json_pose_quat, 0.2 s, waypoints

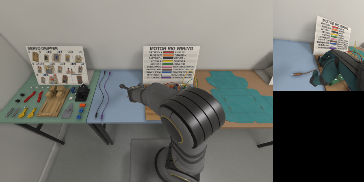R 455 168 136, 29 33 -90, 77 -64 1, 17, tips 14 19 90, 14 60 91, 5 37 63. Base. Head 0 52. Camera 15 159 701, 62 0 -79, 0 -100 0
{"arm": {"position": [0.455, 0.168, 0.136], "rotation": [0.091, -0.882, -0.415, -0.207], "gripper": 0.017, "thumb": [0.014, 0.019, 0.090], "index": [0.014, 0.060, 0.091], "middle": [0.005, 0.037, 0.063]}, "base": [0.000, 0.000, 0.000], "head": [-0.001, 0.907]}

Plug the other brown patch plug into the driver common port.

{"arm": {"position": [0.461, 0.182, 0.132], "rotation": [0.111, -0.874, -0.407, -0.241], "gripper": 0.018, "thumb": [0.014, 0.018, 0.090], "index": [0.014, 0.061, 0.092], "middle": [0.005, 0.037, 0.064]}, "base": [-0.001, 0.000, 0.000]}
